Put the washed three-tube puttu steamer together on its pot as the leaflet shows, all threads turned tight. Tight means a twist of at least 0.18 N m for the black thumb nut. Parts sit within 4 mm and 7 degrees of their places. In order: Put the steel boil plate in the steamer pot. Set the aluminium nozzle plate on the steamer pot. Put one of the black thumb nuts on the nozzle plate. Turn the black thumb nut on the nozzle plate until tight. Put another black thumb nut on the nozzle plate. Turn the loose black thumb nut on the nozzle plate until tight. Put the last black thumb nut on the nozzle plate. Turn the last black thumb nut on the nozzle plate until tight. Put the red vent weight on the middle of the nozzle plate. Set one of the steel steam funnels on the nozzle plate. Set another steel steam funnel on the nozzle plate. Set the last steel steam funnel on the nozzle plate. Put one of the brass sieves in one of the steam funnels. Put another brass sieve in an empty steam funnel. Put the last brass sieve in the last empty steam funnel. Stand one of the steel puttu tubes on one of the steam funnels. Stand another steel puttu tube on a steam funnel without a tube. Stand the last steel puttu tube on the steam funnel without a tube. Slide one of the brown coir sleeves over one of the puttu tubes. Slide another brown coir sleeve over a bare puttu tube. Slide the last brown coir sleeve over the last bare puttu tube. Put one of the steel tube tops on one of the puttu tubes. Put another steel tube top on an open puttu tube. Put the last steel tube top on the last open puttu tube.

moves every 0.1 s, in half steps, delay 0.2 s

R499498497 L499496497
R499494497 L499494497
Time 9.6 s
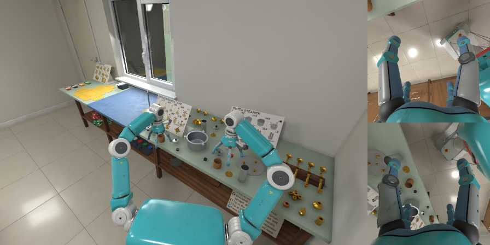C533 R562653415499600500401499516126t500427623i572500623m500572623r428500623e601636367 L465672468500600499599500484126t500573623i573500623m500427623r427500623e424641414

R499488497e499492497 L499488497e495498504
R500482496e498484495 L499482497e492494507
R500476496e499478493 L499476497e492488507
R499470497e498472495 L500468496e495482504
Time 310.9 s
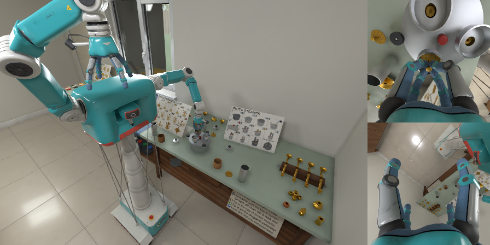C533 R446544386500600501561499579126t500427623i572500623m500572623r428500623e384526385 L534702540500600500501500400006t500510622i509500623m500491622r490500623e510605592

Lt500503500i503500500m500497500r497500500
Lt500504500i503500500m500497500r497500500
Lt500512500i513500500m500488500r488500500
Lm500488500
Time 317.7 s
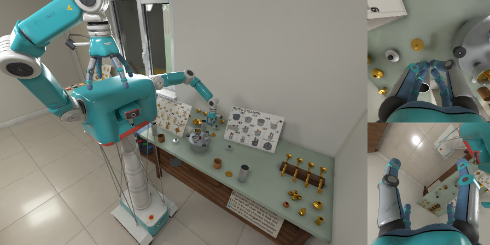C533 R447544386500600501562499579126t500427623i572500623m500572623r428500623e384526385 L563701558500600501501501400008t500511623i504500623m500490623r485500622e512606589

L417450426t500498501m500503500r498500503
L415458425t500494499m500506498r503500501
L416468423m500506498r505500500
L419478427t500494499
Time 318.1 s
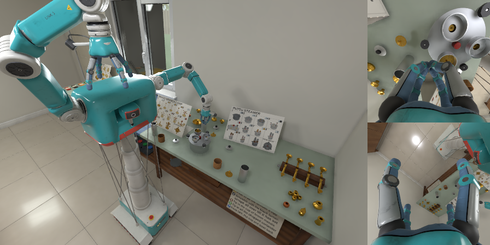C533 R446544386500600501562499579126t500427623i572500623m500572623r428500623e384526385 L546688543500600500501500400006t500510624i505500624m500491625r489500623e510594591

L429496437r506500500
L445512450t500493496i493500496m500509495r507500497
L461528468t500492496m500510495r507500496
L475538480
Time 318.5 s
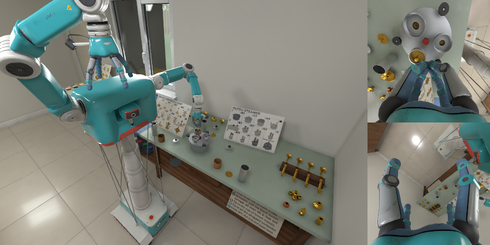C533 R446544386500600501562499579126t500427623i572500623m500572623r428500623e384526385 L529684527500600501501501400004t500508625i505500625m500491625r492500624e512598590

L486534488t500493496
L493524496
L497512501i494500496
hold
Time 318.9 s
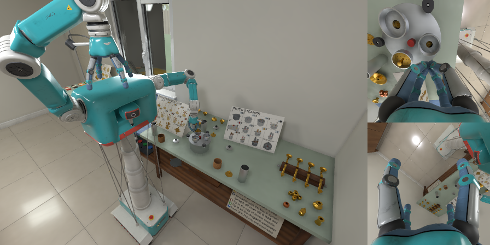C533 R446544386500600501562499579126t500427623i572500623m500572623r428500623e384526385 L523691522500600501501501400003t500508625i505500624m500492625r493500624e514609587

Lt500494496m500509495
L498498499
hold
Li495500497m500508496
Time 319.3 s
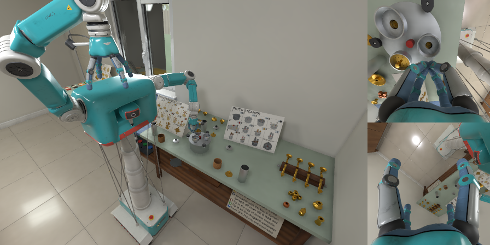C533 R446544386500600501562499579126t500427623i572500623m500572623r428500623e384526385 L523693522500600500501500400003t500508624i505500624m500492625r493500623e514610587

L501496503t500495497
L505488507t500500498i501500498m500501497r500500498
L515480515t500511499i513500500m500490499r490500500
L531478530t500518499i521500500m500482499r483500500
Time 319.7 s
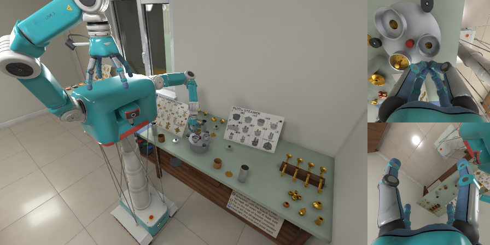C533 R446544386500600501562499579126t500427623i572500623m500572623r428500623e384526385 L523693522500600500501500400003t500508624i505500624m500492624r493500623e514610587

L550480547i520500501m500483500r484500501
L568488564i513500500
L580494575t500503500m500495500
L586498580i502500500
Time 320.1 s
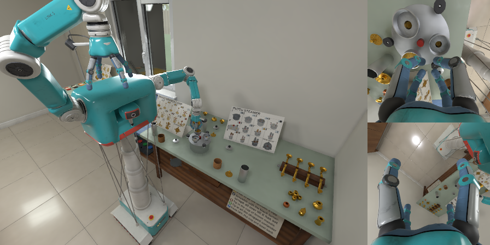C533 R446544386500600501562499579126t500427623i572500623m500572623r428500623e384526385 L530689528500600501501501400031t500524623i521500623m500479623r481500623e512602590

L586502580t500499500
L581510578i499500500m500501500
L577516573
L571528567
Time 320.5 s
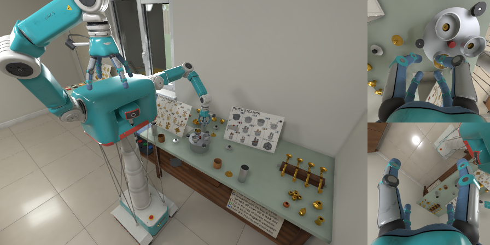C533 R446544386500600501562499579126t500427623i572500623m500572623r428500623e384526385 L548689545500600500502500400039t500526623i526500623m500474623r476500623e510595591

L563538561t500499500i499500500m500501500
L552550551
L544558542
L532566533
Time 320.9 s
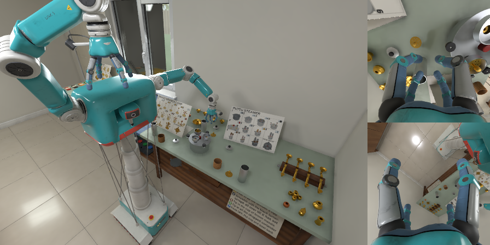C533 R446544386500600501562499579126t500427623i572500623m500572623r428500623e384526385 L564696559499600499501499400037t500525623i525500623m500475623r476500623e511603590

L523570524
L512568516
L507560508
L502542505
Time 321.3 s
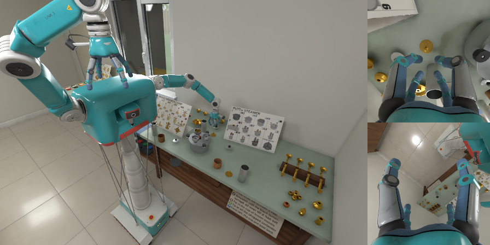C533 R446544386500600501562499579126t500427623i572500623m500572623r428500623e384526385 L572710566499600499501499400036t500525623i525500623m500475623r476500623e514618585

L501524503
L500510500
L500502500
hold
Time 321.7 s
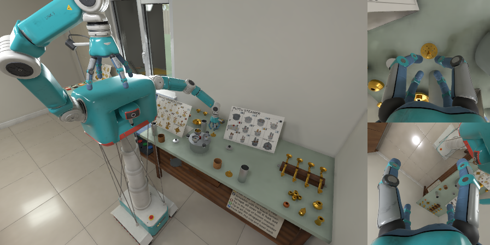C533 R446544386500600501562499579126t500427623i572500623m500572623r428500623e384526385 L573720568500600499501499400036t500525623i525500623m500475623r476500623e514626581

hold
hold
L498506499502500501500
L498516499
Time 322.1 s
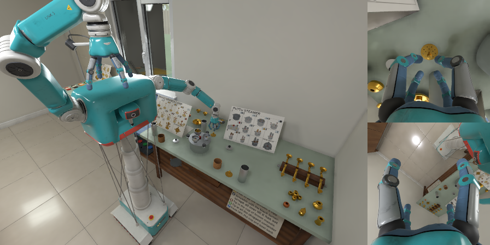C533 R446544386500600501562499579126t500427623i572500623m500572623r428500623e384526385 L573721568500600499501499400036t500525623i525500623m500475623r476500623e514627580

L498526499
L498532499
L498536499
L499534502
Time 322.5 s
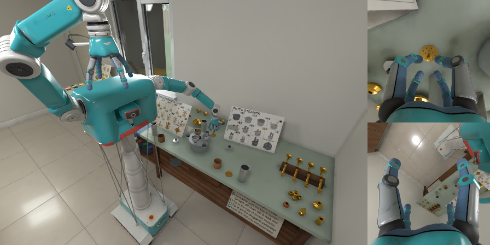C533 R446544386500600501562499579126t500427623i572500623m500572623r428500623e384526385 L573725567499600500501500400036t500525623i525500623m500475623r476500623e515630578

L499522502
hold
hold
hold
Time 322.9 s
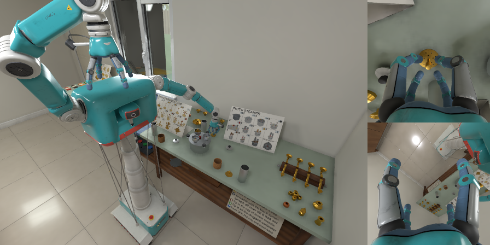C533 R446544386500600501562499579126t500427623i572500623m500572623r428500623e384526385 L573732567499600500501500400036t500525623i525500623m500475623r476500623e515636573

L500500500t500496500i495500500m500505500r506500500
L501502498
Lt500496500i495500500m500505500r506500499
Lt500496500i495500500m500505500r506500499
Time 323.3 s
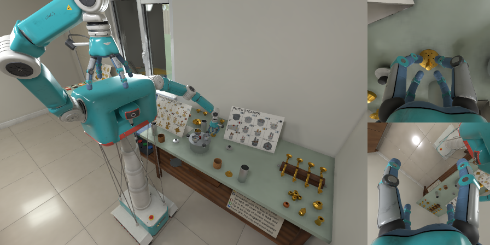C533 R446544386500600501562499579126t500427623i572500623m500572623r428500623e384526385 L573732567500600500501500400034t500524623i524500623m500476623r477500624e515636573

Lt500496500i495500500m500505500r506500500
Lt500496500i495500500m500505500
Lt500496500i495500500m500506500r505500500
Lt500496501i495500500m500506500r506500500
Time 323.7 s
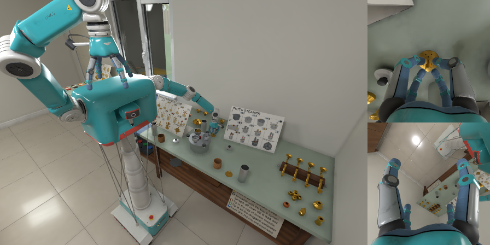C533 R446544386500600501562499579126t500427623i572500623m500572623r428500623e384526385 L573733567499600500501500400023t500518623i518500623m500482623r484500623e515636572

Lt500496501i495500500m500506500r506500500
Lt500495500i495500500m500506500r506500500
Lt500494499i499500499m500506499r501500499
L500498500t500494497i492500496m500508496r509500495
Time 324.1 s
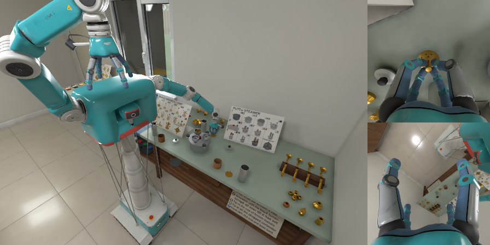C533 R446544386500600501562499579126t500427623i572500623m500572623r428500623e384526385 L573733567499600500501500400012t500514624i513500624m500488624r489500624e515636572

Lt500485490i477500485m500523484r524500484
L500496500t500477483i466500473m500533471r534500472
L500482500t500474480i464500468m500536467r536500467
L498466499t500475481i464500469m500535468r535500468
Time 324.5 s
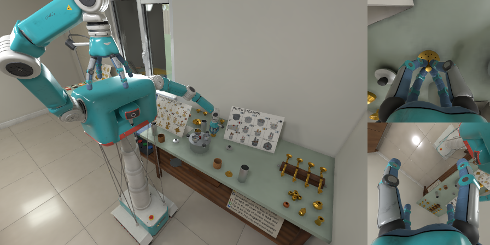C533 R446544386500600501562499579126t500427623i572500623m500572623r428500623e384526385 L573733567499600500501500400007t500511623i512500623m500490624r491500623e515636572

L495444497m500534469r534500469
L491424495
L484414487
L477414479
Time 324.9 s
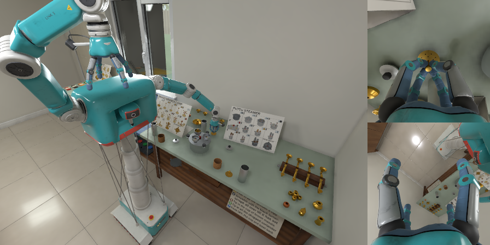C533 R447544386500600501562499579126t500427623i572500623m500572623r428500623e384526385 L573726566500600500501500400006t500510623i511500623m500491623r492500623e515630577

L469420470498500499500
L458424464
L448426454
L439430445
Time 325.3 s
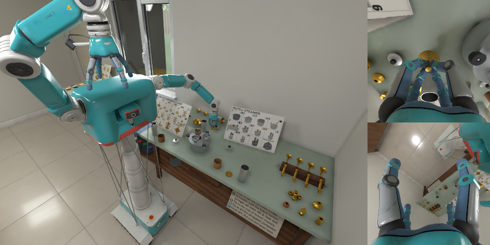C533 R446544386500600501562499579126t500427623i572500623m500572623r428500623e384526385 L568708562500600500501500400006t500510623i511500623m500491623r492500623e513614587

L429436434
L422442431
L417450426
L415456425
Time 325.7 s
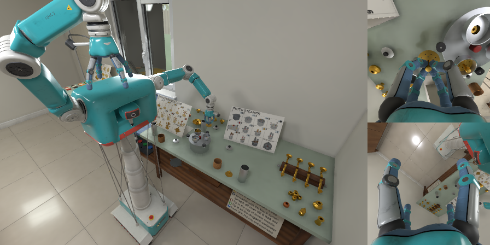C533 R446544386500600501561499579126t500427623i572500623m500572623r428500623e384526385 L555693550501600501501501400006t500510623i511500623m500491623r492500623e511598591

L414466424
L418478429
L430496440
L445512450497500501500
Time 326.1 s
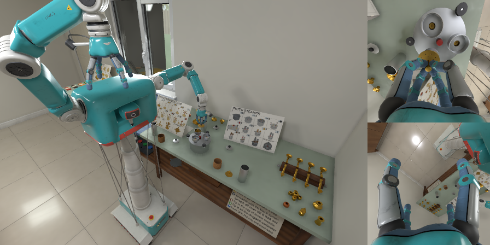C533 R446544386500600501562499579126t500427623i572500623m500572623r428500623e384526385 L536684534501600501501501400006t500510622i511500623m500491623r492500623e511593591

L460528465
L473538479
L485534490
L493524496
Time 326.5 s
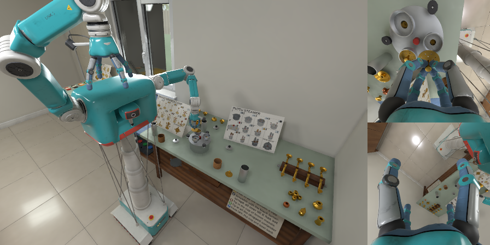C533 R446544386500600501561499579126t500427623i572500623m500572623r428500623e384526385 L524686523500600500501500400006t500510622i511500623m500491623r492500623e513603589

L497512501
hold
L500498500
hold
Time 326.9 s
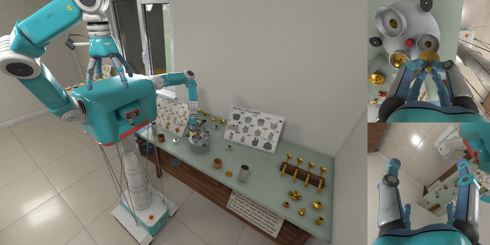C533 R446544386500600501561499579126t500427623i572500623m500572623r428500623e384526385 L522692522500600500501500400006t500510622i511500623m500491623r492500623e514609588

hold
hold
L512500491
L522502480
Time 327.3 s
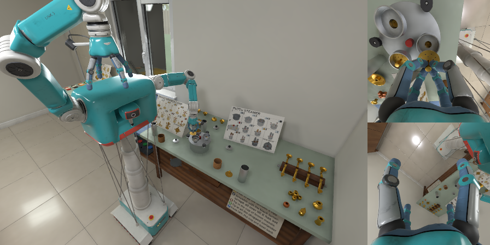C533 R446544386500600501561499579126t500427623i572500623m500572623r428500623e384526385 L522692522500600500501500400006t500510622i511500623m500491623r492500623e514609587

L520504479
L515508485m501534469r534500470
L508510493m501534469
L504510497m501534469
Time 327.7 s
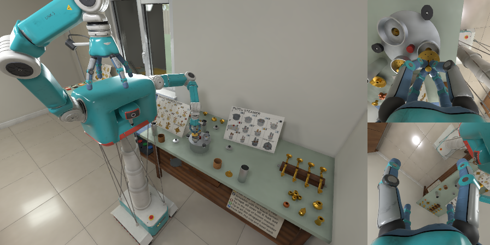C533 R447544386500600501562499579126t500427623i572500623m500572623r428500623e384526385 L526693518500600500501500400006t500510623i511500623m500491623r492500623e515613585

L500510500m501534469
L499510502i464500468m501534469
L499514502m502534469
L500516500m502534469
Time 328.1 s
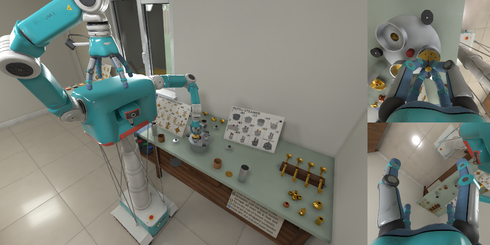C533 R446544386500600501561499579126t500427623i572500623m500572623r428500623e384526385 L527696517500600500501500400006t500510623i511500623m500491623r492500623e516616584

Lt501475481m502534469
L497500501t501475481m502534469
Lt501475481m502534469
Lm502534469
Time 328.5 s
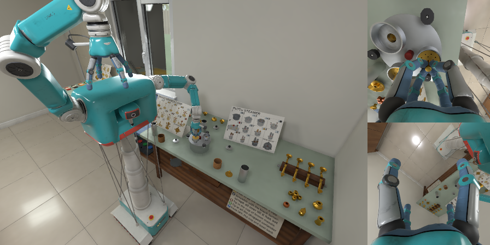C533 R446544386500600501562499579126t500427623i572500623m500572623r428500623e384526385 L527699517500600500501500400006t500510623i511500623m500491623r492500623e515618583

L500498500m502534469r534500471
L500504500m502534469
L500510500m502534469
L499514502m502534469
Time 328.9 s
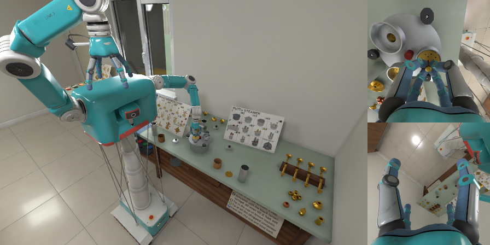C533 R446544386500600501561499579126t500427623i572500623m500572623r428500623e384526385 L527699517500600500501500400006t500510623i511500623m500491623r492500623e515618583

L499512502m502534469
L499506502m502534469
Lt501475481m502534469
Lt501475481m502534469
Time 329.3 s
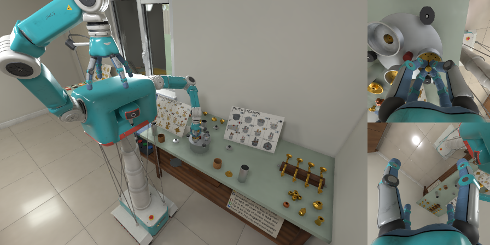C533 R446544386500600501561499579126t500427623i572500623m500572623r428500623e384526385 L527702517500600500501500400006t500510623i511500623m500491623r492500623e515620583

L498498499t501475481m502534469
Lt501475481m502534469
Lt501481487i470500478m502528478r527500480
Lt500493496i489500494m501511494r510500494
Lt500501500i501500500m500499500r499500500
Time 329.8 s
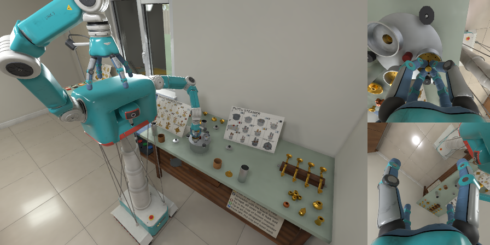C533 R446544386500600501561499579126t500427623i572500623m500572623r428500623e384526385 L527703517500600500501500400006t500510623i511500623m500491623r492500623e515620583

Lt500502500i502500500m500498500r498500500
Lt500503500i503500500m500497500r497500500
Lt500503499i503500499m500497499r497500499
Lt500512500i512500500m500486500r486500500
Lt500510500i510500500m500487500
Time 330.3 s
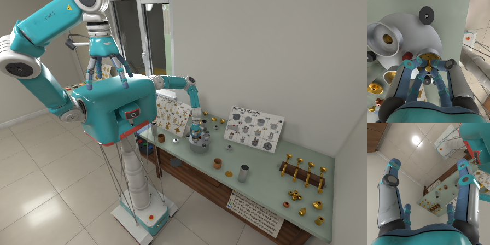C533 R446544386500600501561499579126t500427623i572500623m500572623r428500623e384526385 L527703517500600500501500400012t500514623i515500623m500488623r489500623e515620583

L499498502
hold
hold
hold
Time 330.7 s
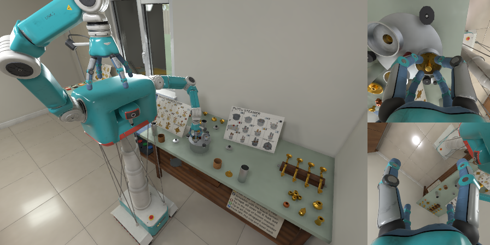C533 R446544386500600501561499579126t500427623i572500623m500572623r428500623e384526385 L527703517500600500501500400035t500524623i524500623m500476623r476500623e515620583

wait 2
L500494500
L500480500502502501500
L500466500500510500500
L498458499500546500500
L498454499500580500500
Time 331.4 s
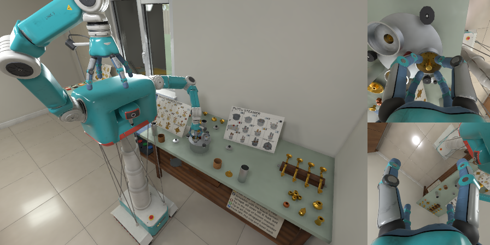C533 R446544386500600501561499579126t500427623i572500623m500572623r428500623e384526385 L527701517500600501500501400036t500524623i525500623m500475623r475500623e515619583

L500458500500578500500
L500466500500558500500
L499480502500532500500
L499490502
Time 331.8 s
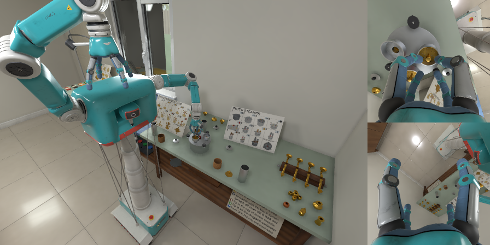C533 R446544386500600501561499579126t500427623i572500623m500572623r428500623e384526385 L527692517500600500456500410036t500524623i525500623m500475623r475500623e517611584

hold
hold
B501500501
B508500501
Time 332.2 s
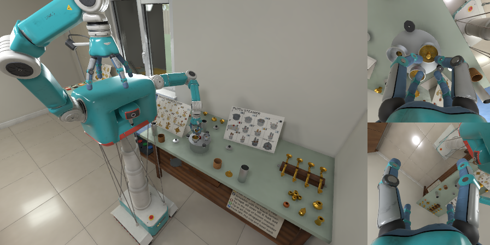C533 R446544386500600501561499579126t500427623i572500623m500572623r428500623e384526385 L527690517500600500444500417036t500524623i525500623m500475623r475500623e517609584

B521500501
B535500501
B546500501
B553500502
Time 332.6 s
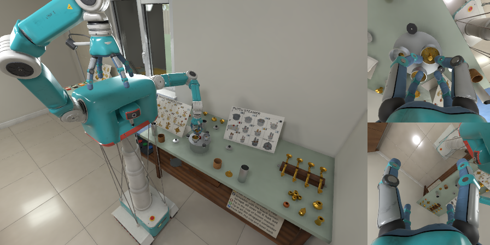C533 R448543385501600500561499579126t500427623i572500623m500572623r428500623e388526382 L530689515501600500444500417036t500524623i525500623m500475623r475500623e520609581

B557500502
L497498501 B555500502
B548500502
B538500501
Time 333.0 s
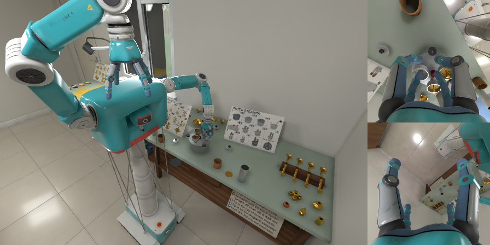C533 R468544369500600501561499579126t500427623i572500623m500572623r428500623e405526368 L549690501500600500444500417036t500524623i525500623m500475623r475500623e538609567

B524500500
hold
hold
hold
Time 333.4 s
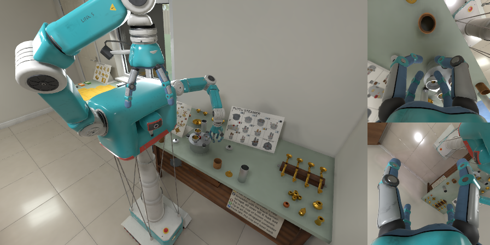C533 R482544359500600501561499579126t500427623i572500623m500572623r428500623e419526358 L562690491500600500445500417036t500524623i525500623m500475623r475500623e550609558

R501498498
hold
hold
hold
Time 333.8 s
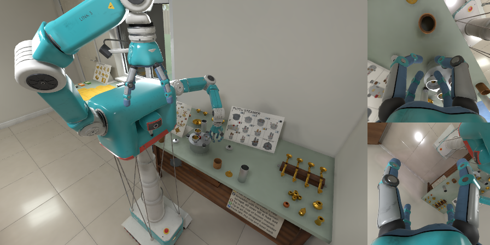C533 R482543360500600501561499579126t500427623i572500623m500572623r428500623e419526357 L561690491500600500445500417036t500524623i525500623m500475623r475500623e551609558

hold
hold
hold
L507506488500502500500 B500500500
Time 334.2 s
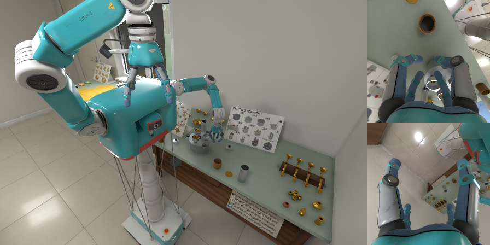C533 R481543360500600501561499579126t500427623i572500623m500572623r428500623e419526358 L561690491500600500445500417036t500524623i525500623m500475623r475500623e551609558

L514516474500504500500
L527528453500514500500
L541540436500528500500
L549552422500546500500
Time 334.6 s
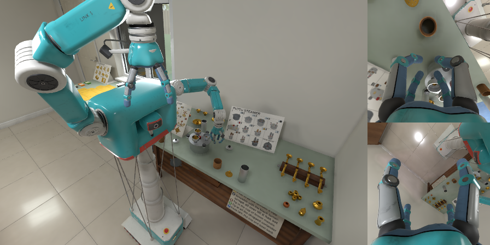C533 R481543360500600501561499579126t500427623i572500623m500572623r428500623e419526358 L563692488500600500443500418036t500524623i525500623m500475623r475500623e552613555

L555560411501558498500
L555566411501560498500
L552566417500552500500
L540560433498534499500
